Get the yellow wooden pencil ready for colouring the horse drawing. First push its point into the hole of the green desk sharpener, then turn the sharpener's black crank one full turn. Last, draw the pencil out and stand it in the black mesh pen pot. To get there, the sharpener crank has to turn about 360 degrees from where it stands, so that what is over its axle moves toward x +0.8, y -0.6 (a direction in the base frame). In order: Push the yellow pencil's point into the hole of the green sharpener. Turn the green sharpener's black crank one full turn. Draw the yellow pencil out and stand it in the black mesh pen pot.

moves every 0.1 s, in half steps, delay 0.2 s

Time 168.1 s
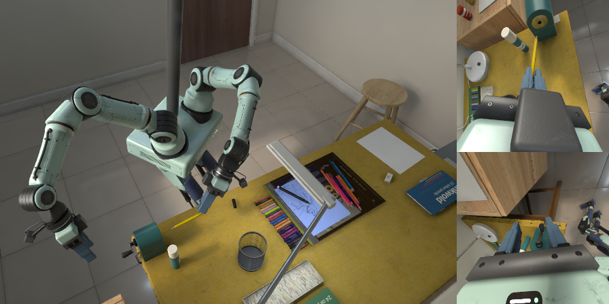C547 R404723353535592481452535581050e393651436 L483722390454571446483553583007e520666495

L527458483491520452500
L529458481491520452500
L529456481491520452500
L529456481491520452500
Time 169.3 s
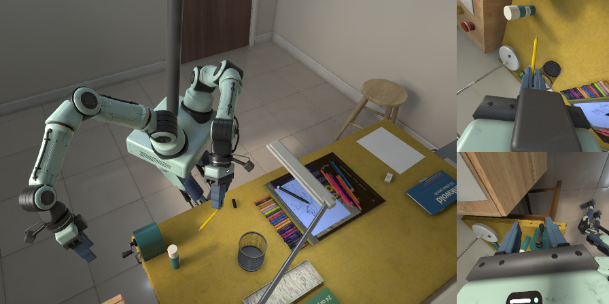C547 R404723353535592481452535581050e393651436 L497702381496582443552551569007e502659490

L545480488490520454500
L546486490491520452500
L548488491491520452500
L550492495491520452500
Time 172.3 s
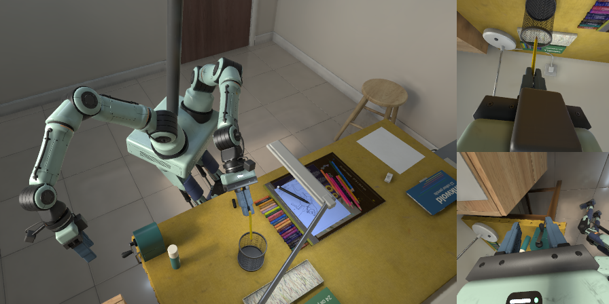C547 R404723353535592481452535581050e393651436 L520703374529565430593499538007e502657491

L512588474518504509500
L510574481512502505500
L505558488508502504500
L502538493
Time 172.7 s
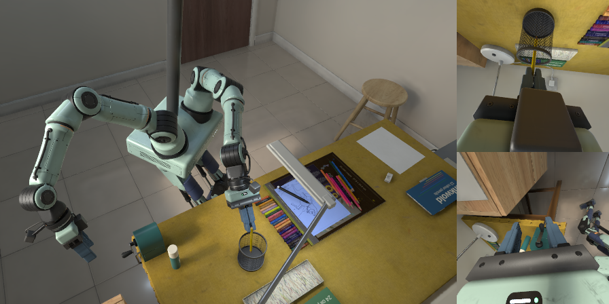C547 R404723353535592481452535581050e393651436 L522717370525573436593500536007e503671483

L500526497
L502514499
hold
hold
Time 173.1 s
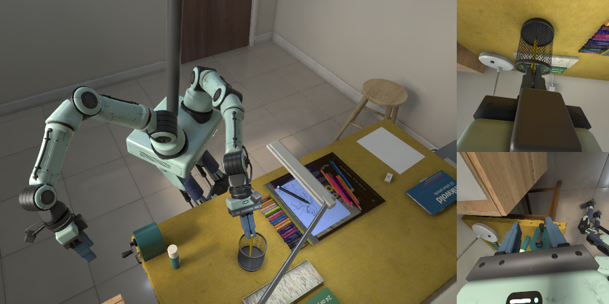C547 R404723353535592481452535581050e393651436 L523724369523575438594500535007e502677480

hold
L500500500500500500512
hold
hold
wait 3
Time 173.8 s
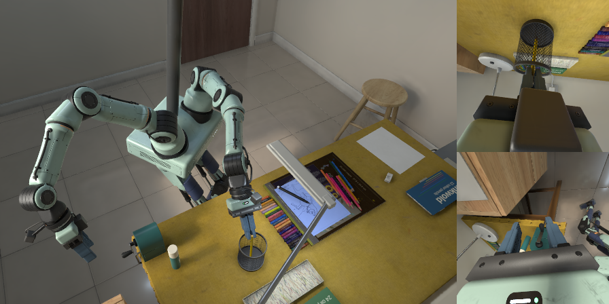C547 R404723353535592481452535581050e393651436 L523724369523575438594500535007e502678479

L500498500
L500492503
L498482507500500500540
L494466515500500500540
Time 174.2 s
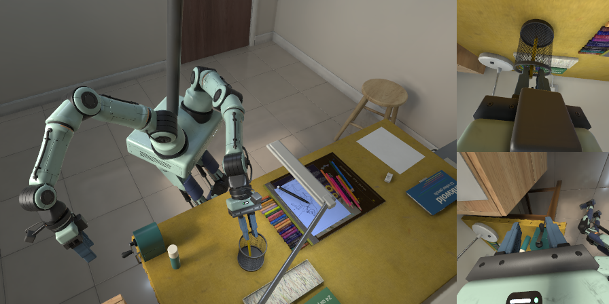C547 R404723353535592481452535581050e393651436 L523724369523575438594500535019e502678479

L489452525500500500511
L482446547
L472446570
L465448592
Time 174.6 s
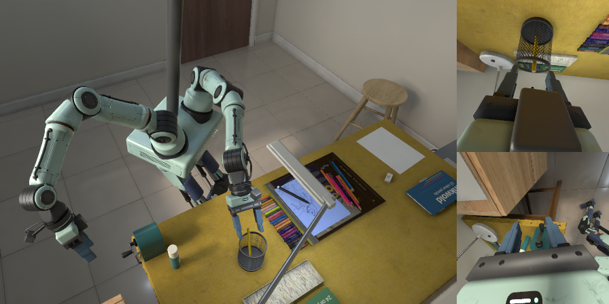C547 R404723353535592481452535581050e393651436 L522720370524575438594500535060e503674481

L461452606
L459454607
L463460602
L470468580
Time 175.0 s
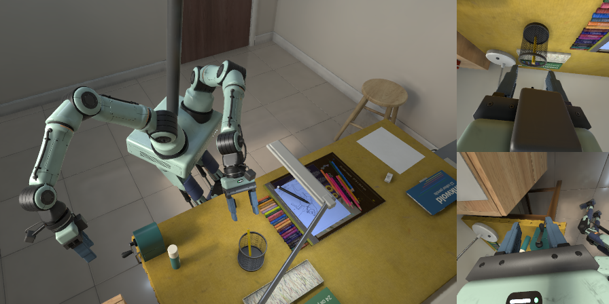C547 R404723353535592481452535581050e393651436 L518712382524575438594500535060e505657493

L479478559
hold
L494496515
hold
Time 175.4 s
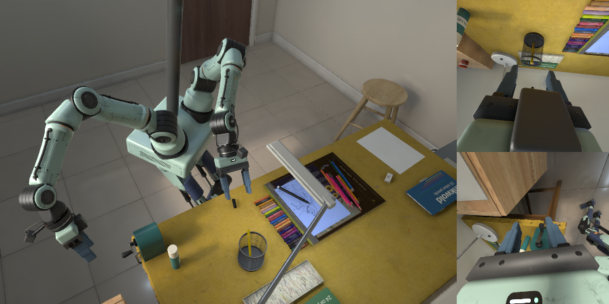C547 R404723353535592481452535581050e393651436 L512706396524575438594500535060e505644505

L498500501
hold
hold
hold
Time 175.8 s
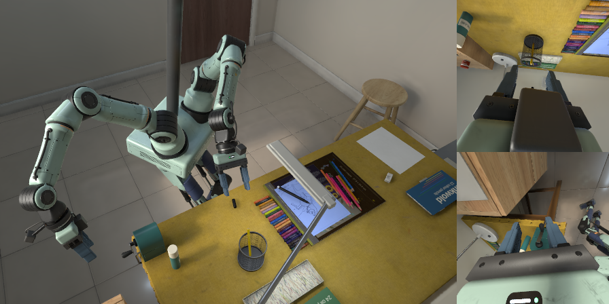C547 R404723353535592481452535581050e393651436 L512706398523575438594500535060e504643506

hold
hold
hold
hold
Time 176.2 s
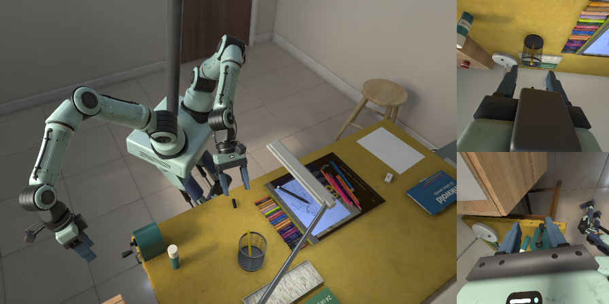C547 R404723353535592481452535581050e393651436 L512706398523575438594500535060e504643506

hold
hold
hold
hold
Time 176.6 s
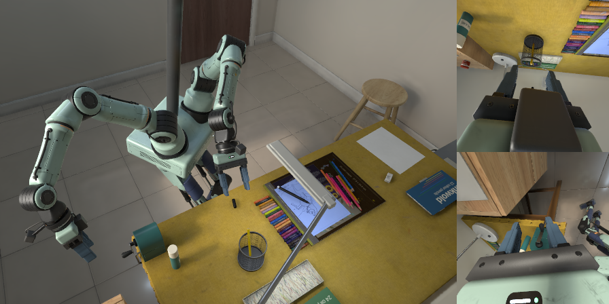C547 R404723353535592481452535581050e393651436 L512706398523575438594500535060e504643506

done
